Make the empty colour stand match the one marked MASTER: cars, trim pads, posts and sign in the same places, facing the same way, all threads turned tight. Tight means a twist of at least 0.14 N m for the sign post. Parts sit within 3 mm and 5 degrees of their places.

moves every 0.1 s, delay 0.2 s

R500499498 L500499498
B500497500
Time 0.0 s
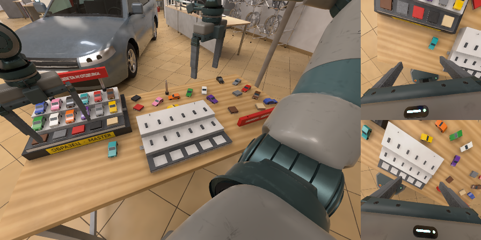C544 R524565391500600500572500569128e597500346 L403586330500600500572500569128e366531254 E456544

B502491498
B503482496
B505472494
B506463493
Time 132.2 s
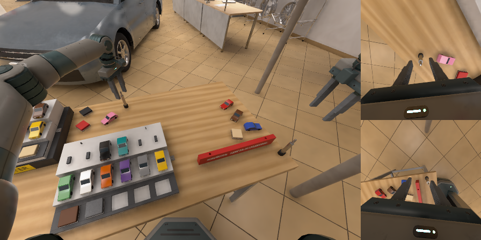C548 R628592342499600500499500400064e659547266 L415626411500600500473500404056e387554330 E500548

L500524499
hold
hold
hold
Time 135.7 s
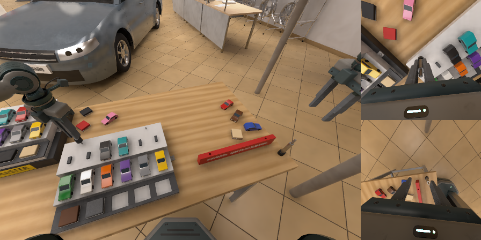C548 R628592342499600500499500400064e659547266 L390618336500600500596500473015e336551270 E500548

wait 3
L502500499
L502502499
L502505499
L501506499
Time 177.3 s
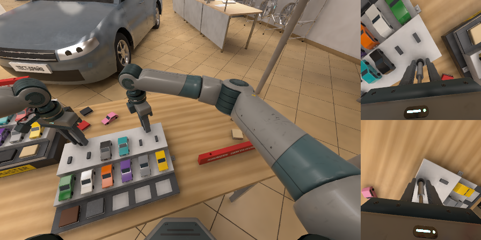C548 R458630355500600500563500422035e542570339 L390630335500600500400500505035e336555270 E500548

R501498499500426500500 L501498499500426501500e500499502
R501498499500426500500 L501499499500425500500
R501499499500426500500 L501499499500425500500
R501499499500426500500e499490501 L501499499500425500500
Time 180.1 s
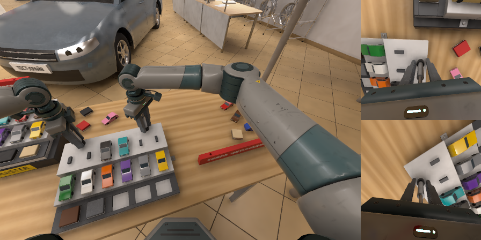C548 R458630355500600500462500408035e542558340 L390630335500600500454500589035e336557270 E500548

hold
R501499499500512500500 L501499500501512500500
R501499499500534500500e498498500 L501499500501534500500
R501499499500554500500 L501499500501555500500e500498501
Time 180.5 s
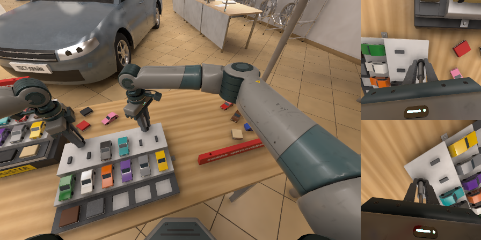C548 R458630356500600500462500408025e542558340 L390630335500600499454501589025e336557270 E500548

R501499499500567500500 L501499499501567500500
R501499499500571500500 L501499499500572500500
R501499499500573500500 L501499499500574500500
R501499499500574500500 L501499498500575500500
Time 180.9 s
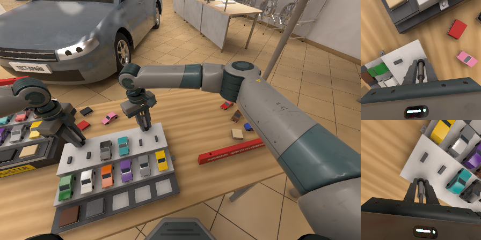C548 R458630355500600500419500442025e542557340 L390630335500600500508500600025e336556270 E500548

R501499499500575500500 L501499498500575500500
R501499499500575500500e497504499 L501499497500574500500e500498502
R501499499500575500500 L500499497500574500500
R501499499500574500500 L500499497500574500500
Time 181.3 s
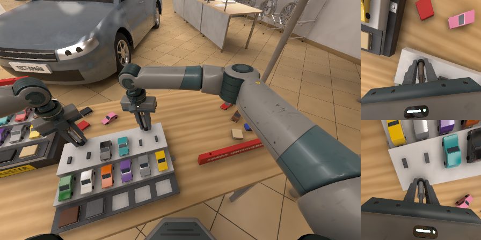C548 R458630355500600500402500518025e542559340 L391630335500600500578500562025e336556270 E500548

R501499499500574500500 L500499497500575500500
R501499499500574500500e498506499 L499499496500575500500
R501499499500574500500 L499499496500575500500
R501499499500575500500e498505499 L498499496500574501500
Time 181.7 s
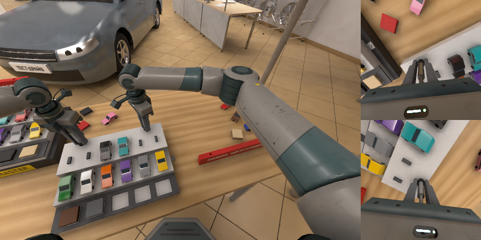C548 R458630355500600500446500584025e542561340 L391630335500600500599500486025e336556270 E500548

R500499499500575500500 L498499497500574501500
R500499499500575500500 L497499497500574501500
R500499499500574500500e498506499 L497499497500575501500
R500499499500574500500 L497499497500575502500e500498502
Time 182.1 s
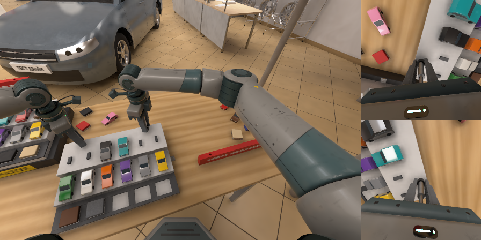C548 R458630355500600500524500597025e542563340 L391630335501600500558500418025e336556270 E500548

R500499499500574500500 L496499498500574502500
R500499499500574500500 L496499498501574502500
R501499499500574500500e498506499 L496499499501574501500
R500499499500575500500 L496499499501574501500
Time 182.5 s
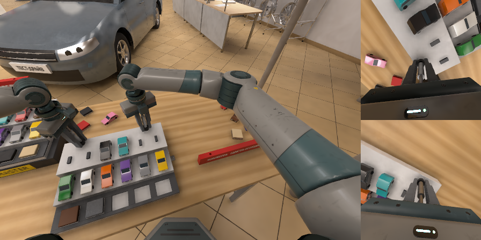C548 R458630355500600500587500550025e541564340 L391630335501600500480500402025e336555270 E500548

R500499499500575500500 L496499500501574501500
R501499499500575500500 L497499500501574501500
R501499499500574500500 L497499500501575501500e500498501
R500499499500575501500 L498499499501575501500
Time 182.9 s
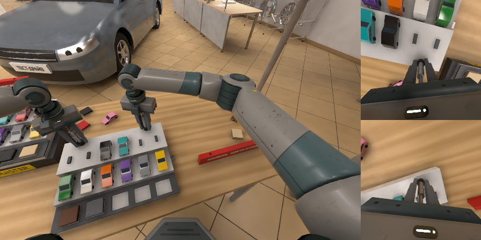C548 R458630355500600500596500471025e541566339 L391630335501600499415501447025e336555270 E500548

R500499499500575501500e499510498 L499499498501576501500
R500500499500563500500 L498499498501563500500
R500500499500541500500 L498499498500542500500
R501500499500521500500
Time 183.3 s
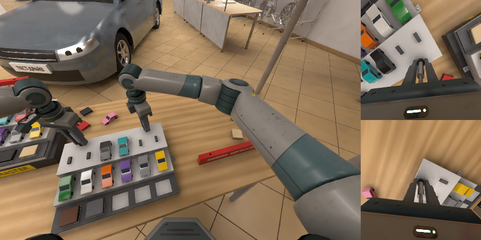C548 R458630355500600500546500411026e541570339 L391630335500600500403500524026e336555270 E500548

hold
L499499500
hold
hold
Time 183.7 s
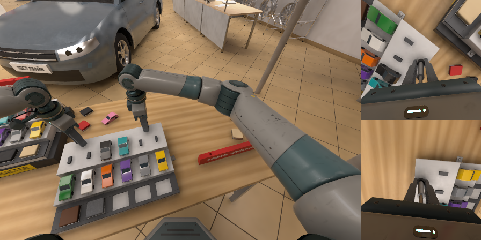C548 R458630355500600500522500402025e541571338 L391630335501600500413501549025e336555270 E500548

L501499499
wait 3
L501499499500500500510
hold
hold
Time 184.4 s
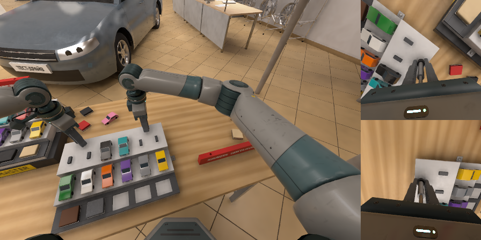C548 R458630355500600500522500402025e541571338 L391630335501600500413501549025e336555270 E500548

hold
L500499500500493501500
L500499500500475501500
L500499500500457501500
L500499500501444500500
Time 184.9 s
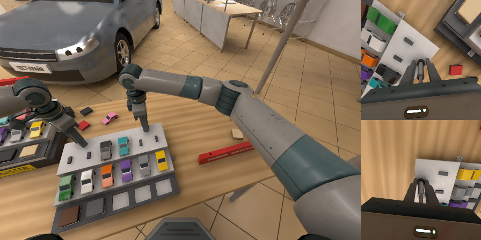C548 R458630355500600500522500402025e542571338 L391630335501600499412501548035e336555270 E500548

L500498499501439500500
L500498499500437500500
L501498499500444500500
L501499499500461500500
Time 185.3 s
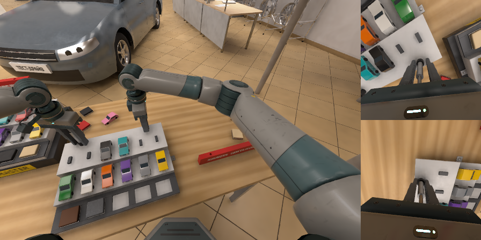C548 R458630355500600500522500402025e542571338 L391630335500600500400500498035e336556270 E500548

hold
L501499499
L501499499500498500465
hold
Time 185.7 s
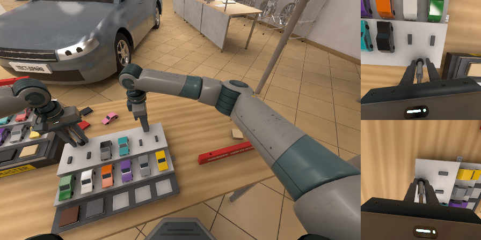C548 R458630355500600500522500402025e542571338 L390630335500600500413500451035e336556270 E500548

hold
hold
L499499498500507501500e501496503
L499499498500525501500
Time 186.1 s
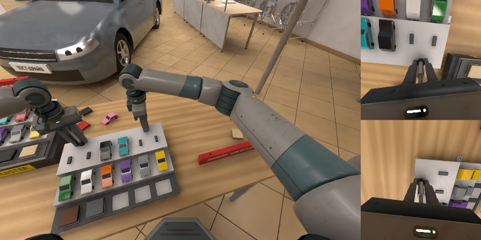C548 R458630355499600500522500402025e541571338 L391630335501600500414501450025e336556270 E500548

L499499498500543501500
L499499498500557501500
L499499497499563501500
L499499497500565501500
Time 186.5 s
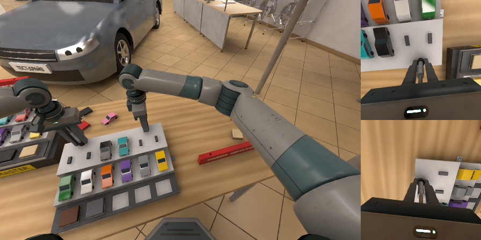C548 R458630355499600500522500402025e541571338 L391630335500600500403501474025e336556270 E500548

L499499498500558501500
L498499498500540501500
hold
hold
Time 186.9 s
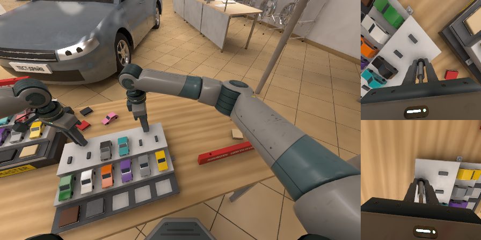C548 R458630355499600500522500402025e541571338 L391630335500600500407500537026e336556270 E500548

L499499500500504500500
hold
hold
hold
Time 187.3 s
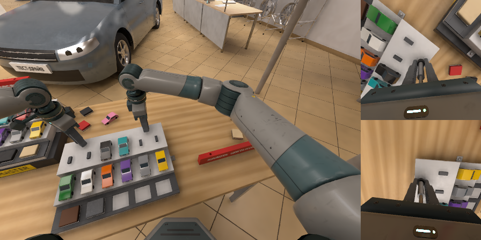C548 R458630355499600500522500402025e541571338 L391630335500600500412500548025e336556270 E500548

L501499499500500500500
hold
hold
hold
L501499499500500500510
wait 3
